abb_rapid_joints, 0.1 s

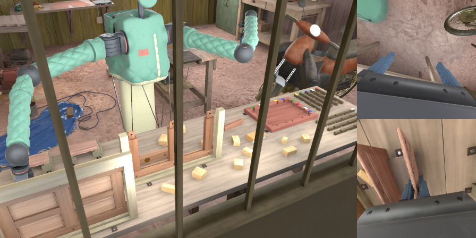R joints 91 71 -109 59 93 -74 -96, 753 -912 65, -2 -12 -99, -100 9 0, 13. L joints 87 15 79 124 86 101 41, 247 766 284, 0 0 -100, 0 100 0, 110. Torso joints 662. Base. Camera 1906 -812 1038, -73 43 -54, 51 86 0
T_ROB_R: MoveAbsJ [91.2,70.6,-109.0,59.1,92.5,-73.9,-96.0], vmax, fine, tool0;
T_ROB_R: g_MoveTo 13.5;
T_ROB_L: MoveAbsJ [87.4,15.2,79.2,123.7,85.9,101.3,41.0], vmax, fine, tool0;
T_ROB_L: g_MoveTo 110.0;
Set_torso [661.7];
Set_base [0.0,0.0,0.0];

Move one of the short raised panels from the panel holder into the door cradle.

T_ROB_R: MoveAbsJ [94.1,71.1,-110.2,60.4,92.0,-75.6,-95.3], vmax, fine, tool0;
T_ROB_R: g_MoveTo 0.0;
T_ROB_L: MoveAbsJ [87.4,15.3,79.2,123.6,85.9,101.3,41.0], vmax, fine, tool0;
Set_base [0.1,0.0,0.0];
